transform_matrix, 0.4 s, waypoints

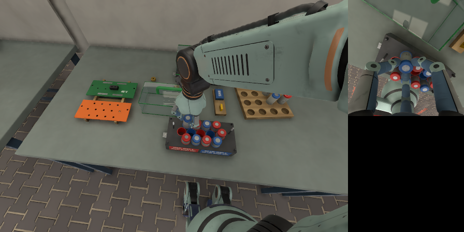R 308 197 961, 0 0 -100, 1 -100 0, 26, tips 0 -21 146, 18 10 146, -18 10 146. Base. Camera 45 218 1417, 50 6 -86, 12 -99 0
matrix: 1.000 0.009 0.001 0.308 0.009 -1.000 -0.004 0.197 0.001 0.004 -1.000 0.961; gripper: 0.026; thumb: 0.000 -0.021 0.146; index: 0.018 0.010 0.146; middle: -0.018 0.010 0.146
base: 0.000 0.000 0.000

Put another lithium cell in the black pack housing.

matrix: 1.000 0.009 0.002 0.308 0.009 -1.000 -0.003 0.196 0.002 0.003 -1.000 0.950; gripper: 0.012; thumb: 0.000 -0.008 0.139; index: 0.000 0.000 0.137; middle: -0.001 0.000 0.137
